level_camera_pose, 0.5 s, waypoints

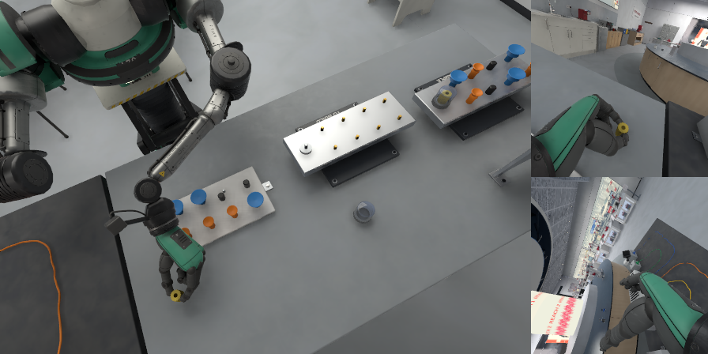R -655 172 95, 24 -10 -97, -91 32 -26, 96, tips 15 -12 123, 21 106 124, 4 106 125, -13 107 122, -28 104 102. L -231 619 40, -26 66 -70, -94 0 35, 6, tips 15 -32 124, 15 -62 125, 6 -44 71, -10 -40 63, -21 -39 57. Base. Camera 665, -7 90 44, 100 8 0
R336543274524490403409532474096t500500500i500500500m500500500r500500500l500500500 L442655260474566430406500535006t500500500i500500500m500500500r500500500l500500500 B500500500

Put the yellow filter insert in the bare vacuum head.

L442654260474566430406500535000t501488497i502512497m500500494r500499494l500499496
